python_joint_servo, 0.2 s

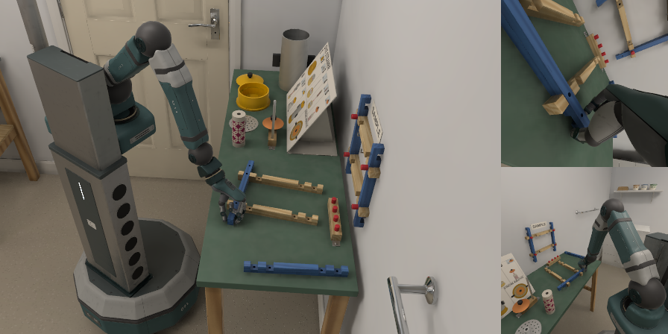R joints 94 38 122 -22 -34, 21 -526 18, -34 -15 -93, 39 -92 0, 14, tips 16 27 125, 16 66 126, 7 45 64. Torso joints 607. Base. Camera -767 -1140 1095, 62 43 -65, 59 -81 2
arm.servo_j([1.634, 0.661, 2.122, -0.379, -0.590])
arm.gripper.move(0.014)
arm.move_thumb(0.016, 0.027, 0.125)
arm.move_index(0.016, 0.066, 0.126)
arm.move_middle(0.007, 0.045, 0.064)
torso.move(0.607)
base.move(0.000, 0.000, 0.000)

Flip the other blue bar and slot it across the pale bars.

arm.servo_j([1.635, 0.661, 2.122, -0.378, -0.590])
arm.gripper.move(0.018)
arm.move_thumb(0.016, 0.024, 0.125)
arm.move_index(0.016, 0.070, 0.126)
arm.move_middle(0.007, 0.045, 0.070)
